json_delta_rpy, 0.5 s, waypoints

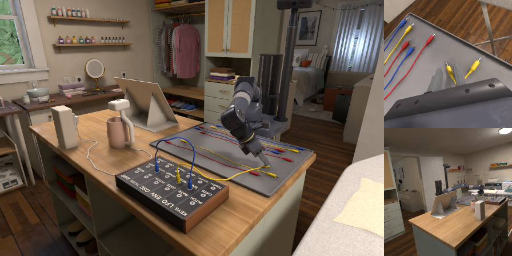R 588 358 39, -47 40 -78, 65 76 0, 29. Base. Camera 1377 697 470, -69 -63 -34, -67 74 -1

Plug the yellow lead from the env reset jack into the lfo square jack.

{"arm": {"position": {"x": 4.2, "y": -0.1, "z": -13.9}, "rotation": {"roll": -1.6, "pitch": -1.5, "yaw": -1.1}}, "base": {"forward": 0.1, "left": 0.0, "turn_left": 0.0}}
